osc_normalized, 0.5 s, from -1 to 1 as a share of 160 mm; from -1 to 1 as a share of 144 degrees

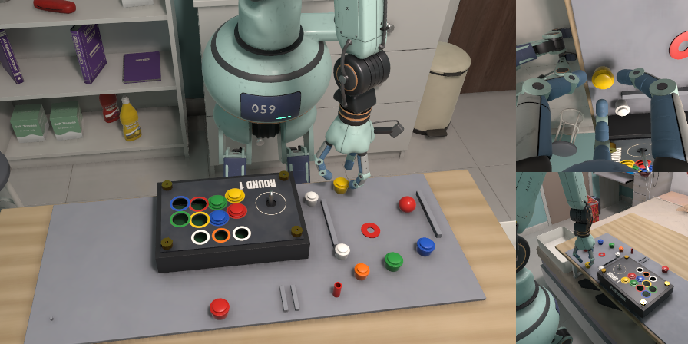R 310 135 836, 1 0 -100, 86 -51 1, 44, tips 0 -30 147, 26 15 147, -26 15 147. Base. Camera 1059 -87 1583, -71 4 -70, 5 100 1

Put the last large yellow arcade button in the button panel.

[0.008, -0.003, -0.139, 0.000, 0.000, 0.000, 0.38, 0.000, 0.000, 0.000, 0.000, 0.000, 0.000, 0.000, 0.000, 0.000, 0.000, 0.000, 0.000]
